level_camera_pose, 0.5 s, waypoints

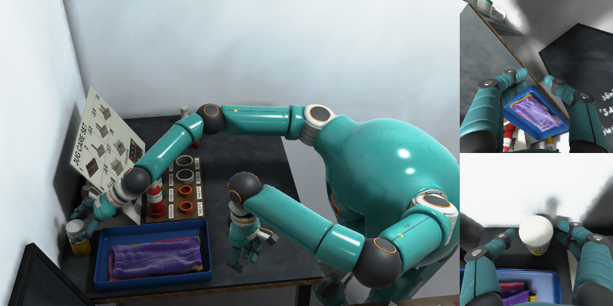R -452 1016 978, -78 61 -13, -16 1 99, 65, tips 0 -42 145, 12 41 147, -12 41 147. L 11 946 791, -1 100 0, -56 0 -83, 24, tips 0 21 145, 12 -20 146, -12 -21 146. Base. Camera 1110, -2 61 79, 100 3 0
R387754495422561487484501599065t500500500i500500500m500500500 L503736448499600500444500417024t500500500i500500500m500500500 B500500500

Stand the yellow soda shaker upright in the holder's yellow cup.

R387754495422561487484501599052t500508500i500492500m500492500 L503736448499600500444500417025t500501500m500499501
